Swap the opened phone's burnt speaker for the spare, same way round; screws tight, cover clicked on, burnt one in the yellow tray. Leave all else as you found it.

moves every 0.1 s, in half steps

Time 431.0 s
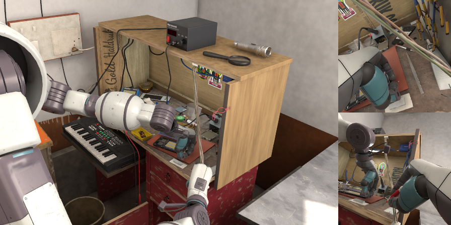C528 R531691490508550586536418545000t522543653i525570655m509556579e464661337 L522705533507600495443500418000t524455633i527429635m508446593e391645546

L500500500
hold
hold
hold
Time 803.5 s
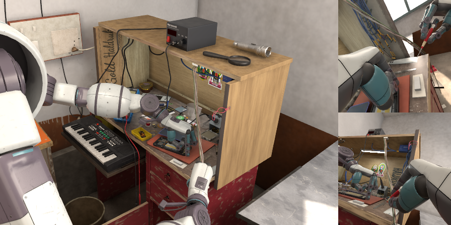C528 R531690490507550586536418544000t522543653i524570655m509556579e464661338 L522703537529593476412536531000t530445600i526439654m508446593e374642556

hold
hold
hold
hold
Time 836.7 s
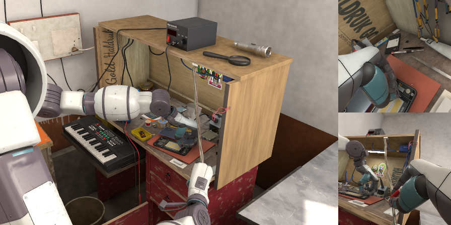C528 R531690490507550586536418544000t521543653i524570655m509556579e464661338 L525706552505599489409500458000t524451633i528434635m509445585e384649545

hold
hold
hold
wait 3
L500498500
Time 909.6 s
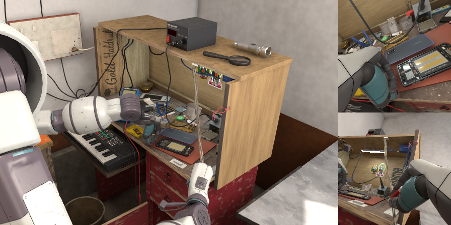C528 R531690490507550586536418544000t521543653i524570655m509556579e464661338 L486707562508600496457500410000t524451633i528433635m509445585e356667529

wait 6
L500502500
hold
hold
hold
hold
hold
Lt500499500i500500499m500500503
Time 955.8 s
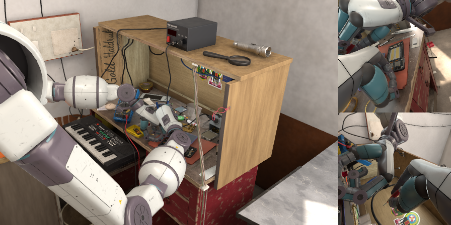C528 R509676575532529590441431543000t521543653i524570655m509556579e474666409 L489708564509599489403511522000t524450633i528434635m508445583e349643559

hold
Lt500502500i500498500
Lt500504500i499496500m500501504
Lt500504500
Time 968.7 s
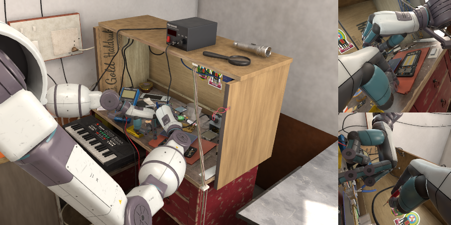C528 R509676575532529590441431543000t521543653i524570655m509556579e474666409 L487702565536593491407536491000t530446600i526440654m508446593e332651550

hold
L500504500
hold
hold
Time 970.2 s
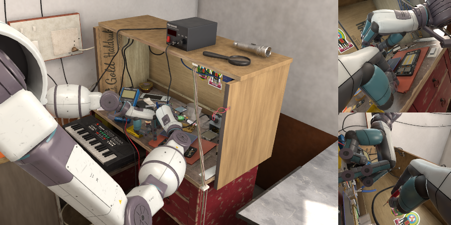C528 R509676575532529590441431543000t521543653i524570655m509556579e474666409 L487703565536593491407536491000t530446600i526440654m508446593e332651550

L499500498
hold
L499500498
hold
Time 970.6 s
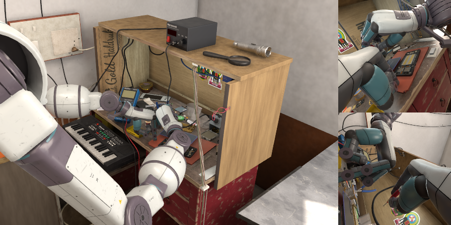C528 R509676575532529590441431543000t521543653i524570655m509556579e474666409 L487703565536593491407536491000t530446600i526440654m508446593e332651550

hold
hold
hold
L501500502
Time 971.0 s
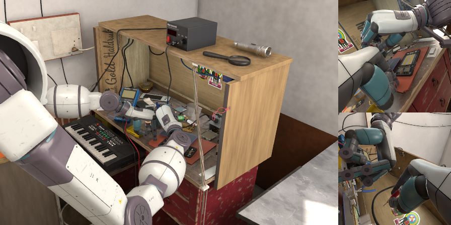C528 R509676575532529590441431543000t521543653i524570655m509556579e474666409 L487703565536593491407536491000t530446600i526440654m508446593e332651550

hold
L501502502
hold
hold
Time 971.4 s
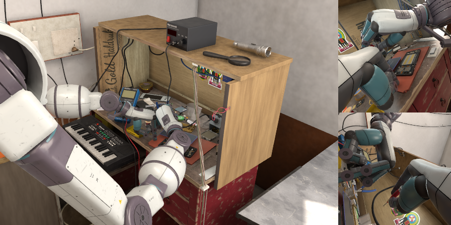C528 R509676575532529590441431543000t521543653i524570655m509556579e474666409 L487703565536593491407536491000t530446600i526440654m508446593e332651550

hold
hold
hold
Li500501500
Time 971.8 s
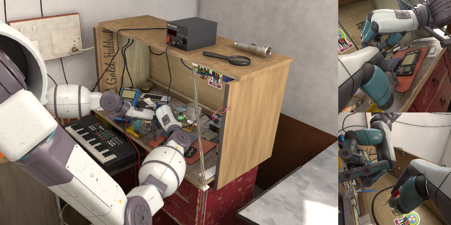C528 R509676575532529590441431543000t521543653i524570655m509556579e474666409 L487703565536593491407536491000t530446600i526440654m508446593e332651550

Li500502499
hold
Rt502508498 Li500502499
Li500502500
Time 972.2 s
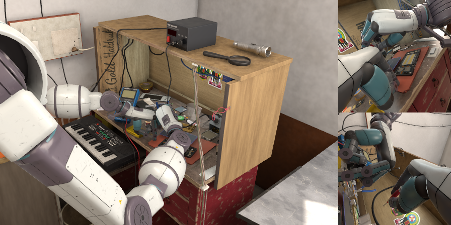C528 R509676575532529590441431543000t521543653i524570655m509556579e474666409 L487703565536593491407536491000t530446600i526442653m508446593e332651550

hold
hold
Li500499500
L499500498i500499500
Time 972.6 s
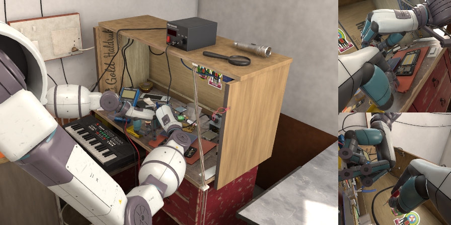C528 R509676575532529590441431543000t522542653i524569655m509556579e474666409 L487703565536593491407536491000t530446600i526441653m508446593e332651550

hold
Li500498501
hold
hold
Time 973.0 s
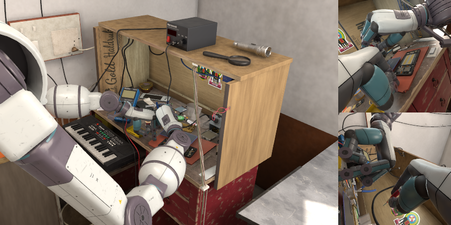C528 R509676575532529590441431543000t522542653i524569655m509556579e474666409 L487703565536593491407536491000t530446600i526440654m508446593e332651550

Li499500500
hold
hold
L500498500
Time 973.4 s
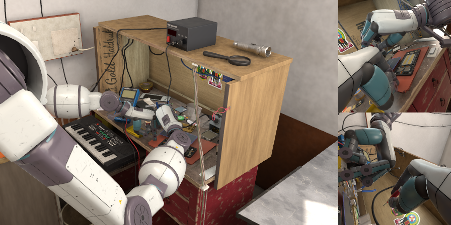C528 R509676575532529590441431543000t522542653i524569655m509556579e474666409 L487703565536593491407536491000t530446600i526440654m508446593e332651550

L500496500
L501494502
L501494502i500501500
L501494504
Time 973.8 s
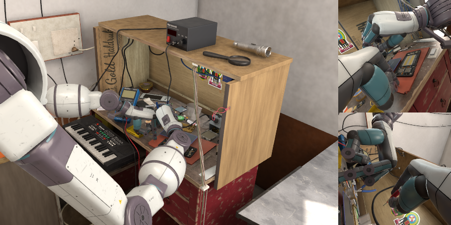C528 R509676575532529590441431543000t522542653i524569655m509556579e474666409 L487702565536593491407536491000t530446600i526440654m508446593e332651550

L502496506
L504498509
L504500509
hold
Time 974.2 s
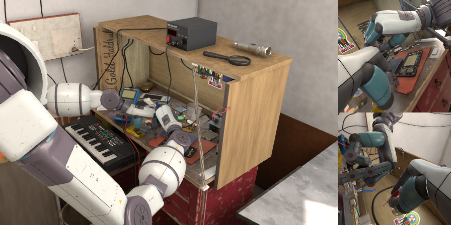C528 R509676575532529590441431543000t522542653i524569655m509556579e474666409 L488701567536593491407536491000t530446600i526440654m508446593e333650551

hold
hold
L503502501i500501500
L507506503i500499500
L506508501i500501500
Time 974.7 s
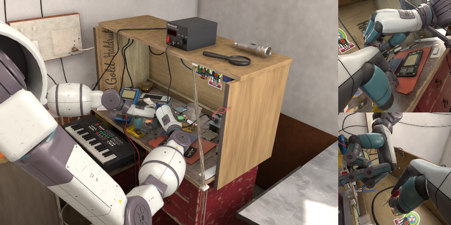C528 R509676575532529590441431543000t522542653i524569655m509556579e474666409 L488702567536593491407536491000t530446600i526440654m508446593e334650551

L503508501i500500501
L500506500
L500504500
hold
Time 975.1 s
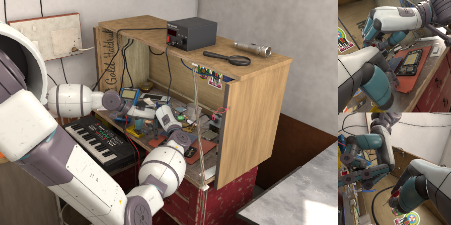C528 R509676575532529590441431543000t522542653i524569655m509556579e474666409 L489703567536593491407536491000t530446600i526440654m508446593e334651551

hold
hold
L498500497
hold
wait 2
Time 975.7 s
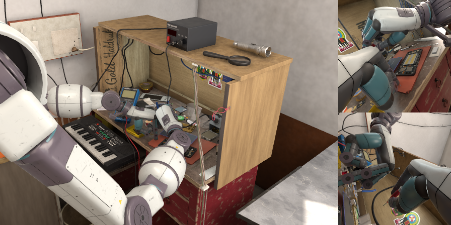C528 R509676575532529590441431543000t522542653i524569655m509556579e474666409 L488703567536593491407536491000t530446600i526440654m508446593e334651550

hold
L499502498
L498500497
hold
hold
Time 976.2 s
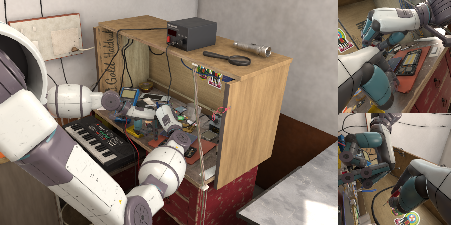C528 R509676575532529590441431543000t522542653i524569655m509556579e474666409 L488703566536593491407536491000t530446600i526440654m508446593e334651550

hold
L497502502
L496502505
L497502502
hold
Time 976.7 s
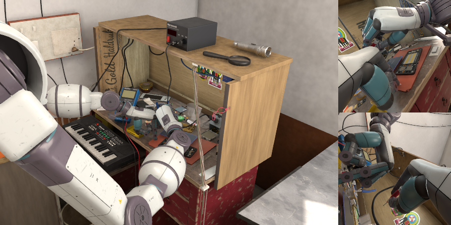C528 R509676575532529590441431543000t522542653i524569655m509556579e474666409 L488703567536593491407536491000t530446600i526440654m508446593e333651551

hold
hold
hold
hold
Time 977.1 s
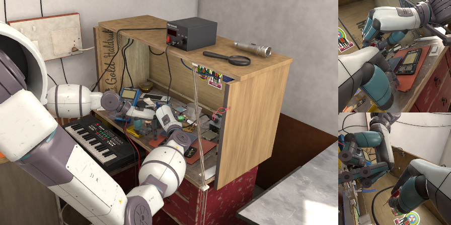C528 R509676575532529590441431543000t522542653i524569655m509556579e474666409 L488703567536593491407536491000t530446600i526440654m508446593e333651550

hold
hold
hold
hold
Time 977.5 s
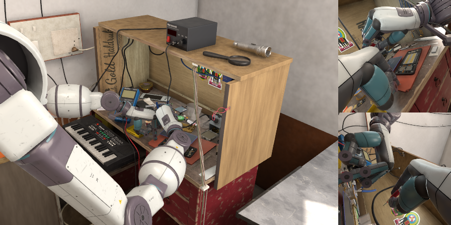C528 R509676575532529590441431543000t522542653i524569655m509556579e474666409 L488703567536593491407536491000t530446600i526440654m508446593e333651550

Rt500509498i501491497
hold
hold
hold
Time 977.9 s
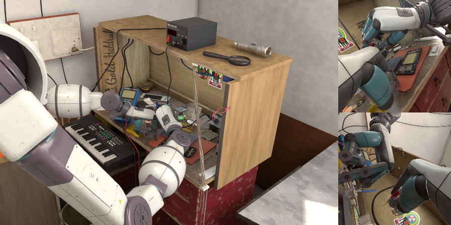C528 R509676575532529590441431543000t521543653i524569655m509556579e474666409 L488703567536593491407536491000t530446600i526440654m508446593e333651550

hold
hold
hold
hold
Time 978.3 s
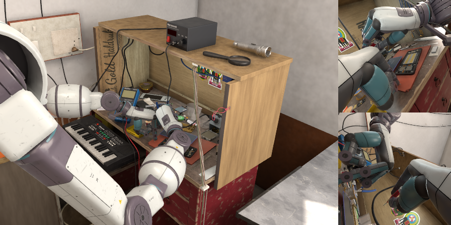C528 R509676575532529590441431543000t521543653i524569655m509556579e474666409 L488703567536593491407536491000t530446600i526440654m508446593e333651550

hold
hold
hold
hold
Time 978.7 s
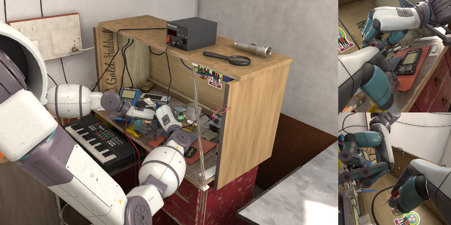C528 R509676575532529590441431543000t521543653i524569655m509556579e474666409 L488703567536593491407536491000t530446600i526440654m508446593e333651550

hold
hold
L501500497
hold
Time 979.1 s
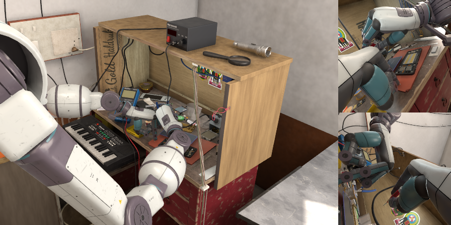C528 R509676575532529590441431543000t521543653i524569655m509556579e474666409 L488703566536593491407536491000t530446600i526440654m508446593e333651550

hold
hold
hold
hold
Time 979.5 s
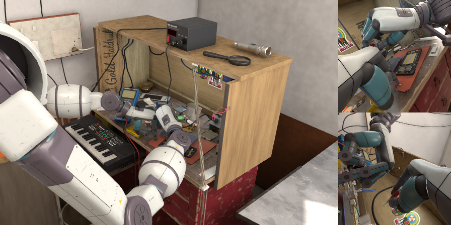C528 R509676575532529590441431543000t521543653i524569655m509556579e474666409 L488703566536593491407536491000t530446600i526440654m508446593e333651550

L499500498
L498498497
hold
hold
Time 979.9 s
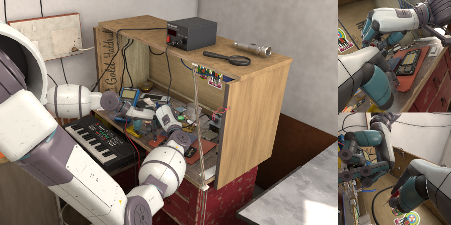C528 R509676575532529590441431543000t521543653i524569655m509556579e474666409 L487703566536593491407536491000t530446600i526440654m508446593e333651550

hold
Rt502509498
hold
hold
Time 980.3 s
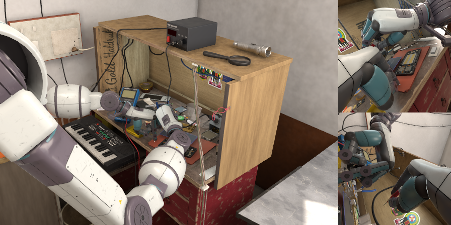C528 R509676575532529590441431543000t521543653i524569655m509556579e474666409 L487703566536593491407536491000t530446600i526440654m508446593e333651550

hold
hold
hold
L499500498
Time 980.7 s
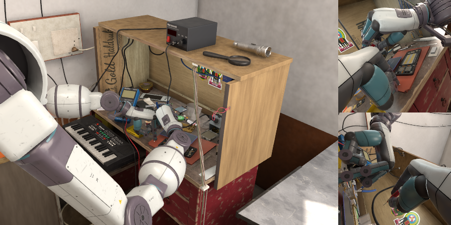C528 R509676575532529590441431543000t521543653i524569655m509556579e474666409 L487703566536593491407536491000t530446600i526440654m508446593e333651550

hold
hold
hold
hold
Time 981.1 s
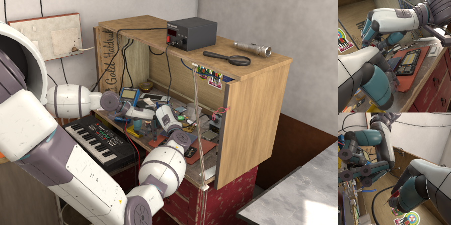C528 R509676575532529590441431543000t521543653i524569655m509556579e474666409 L487703566536593491407536491000t530446600i526440654m508446593e333651550

hold
hold
hold
hold
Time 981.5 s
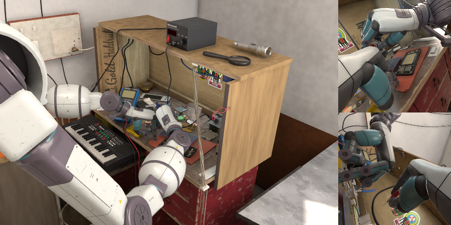C528 R509676575532529590441431543000t521543653i524569655m509556579e474666409 L487703566536593491407536491000t530446600i526440654m508446593e333651550

hold
hold
hold
hold
L501500497
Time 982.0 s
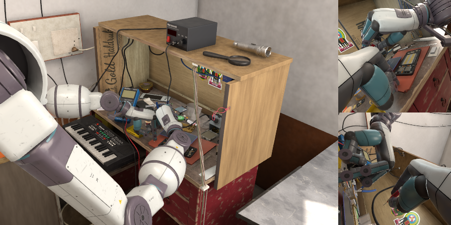C528 R509676575532529590441431543000t521543653i524569655m509556579e474666409 L487703566536593491407536491000t530446600i526440654m508446593e333651550

hold
hold
hold
hold
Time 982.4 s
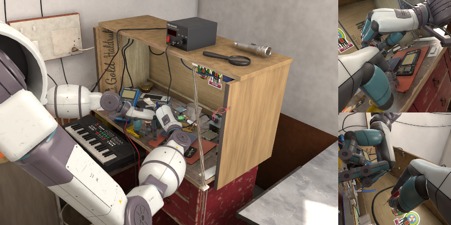C528 R509676575532529590441431543000t521543653i524569655m509556579e474666409 L487703565536593491407536491000t530446600i526440654m508446593e333651550

Li500501500
hold
hold
L499498498
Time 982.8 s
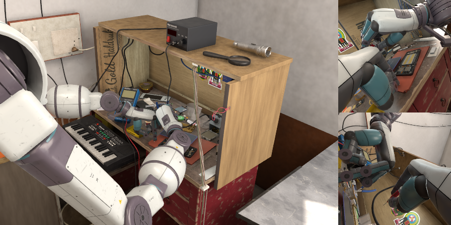C528 R509676575532529590441431543000t521543653i524569655m509556579e474666409 L487703565536593491407536491000t530446600i526441654m508446593e333651550

hold
hold
hold
hold
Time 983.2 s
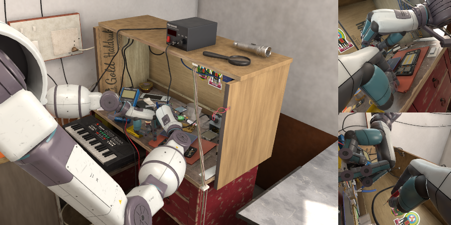C528 R509676575532529590441431543000t521543653i524569655m509556579e474666409 L487703565536593491407536491000t530446600i526441653m508446593e332651550

hold
hold
L499500498
hold
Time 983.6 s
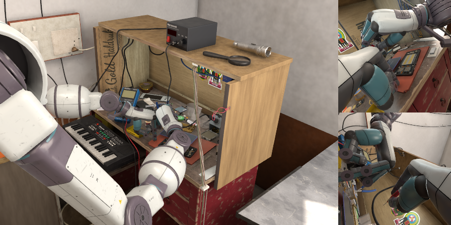C528 R509676575532529590441431543000t521543653i524569655m509556579e474666409 L487703565536593491407536491000t530446600i526441653m508446593e332651550

hold
hold
hold
hold
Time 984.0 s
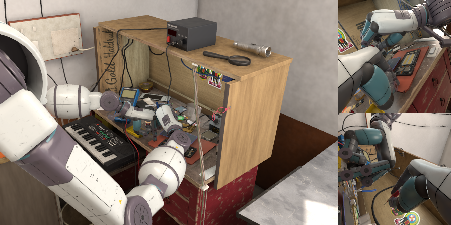C528 R509676575532529590441431543000t521543653i524569655m509556579e474666409 L487703565536593491407536491000t530446600i526441653m508446593e332651550

L499498498
hold
hold
hold
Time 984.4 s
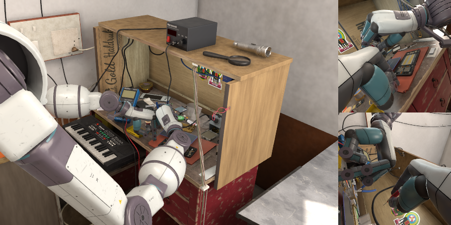C528 R509676575532529590441431543000t521543653i524569655m509556579e474666409 L487703565536593491407536491000t530446600i526441653m508446593e332651550

hold
hold
hold
hold
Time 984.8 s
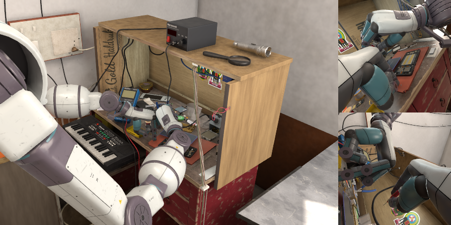C528 R509676575532529590441431543000t521543653i524569655m509556579e474666409 L487703565536593491407536491000t530446600i526441653m508446593e332651550

hold
hold
hold
hold
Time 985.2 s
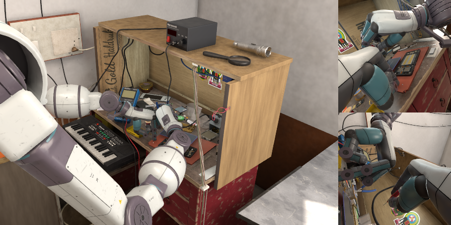C528 R509676575532529590441431543000t521543653i524569655m509556579e474666409 L487703565536593491407536491000t530446600i526441653m508446593e332651550

hold
hold
hold
hold
